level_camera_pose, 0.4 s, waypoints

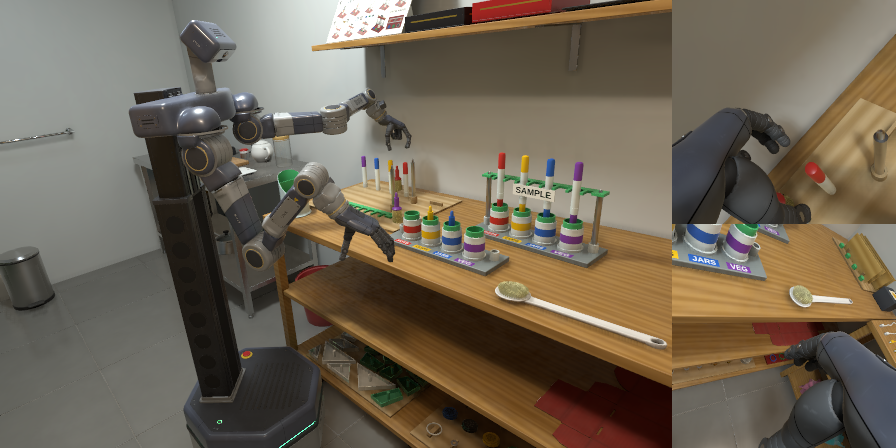R 32 472 995, 0 100 0, 100 0 -7, 96, tips 15 -12 123, 21 106 124, 4 106 125, -13 107 122, -28 104 102. L 227 375 1816, 5 98 -18, -95 -1 -30, 64, tips 15 -7 124, 23 -86 125, 6 -87 125, -10 -40 66, -21 -39 59. Base. Camera 602, -3 36 93, 100 9 0
R508618499500600500600500493096t500500500i500500500m500500500r500500500l500500500 L557594704505598482405499470064t500500500i500500500m500500500r500500500l500500500 B500500500

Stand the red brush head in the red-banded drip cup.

L558603725507598480406500466064m500499500
